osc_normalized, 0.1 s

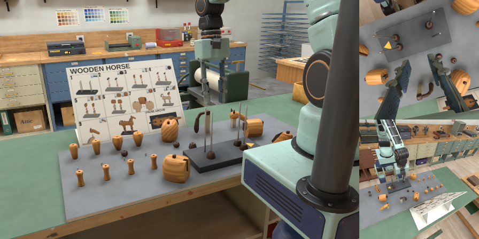R 452 26 196, -16 1 -99, 7 100 0, 39. Base. Camera -340 495 479, 85 -37 -37, -41 -91 -2

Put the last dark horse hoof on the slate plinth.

[0.054, 0.078, -0.102, -0.003, -0.036, -0.022, 0.43, 0.000, 0.000, 0.000]
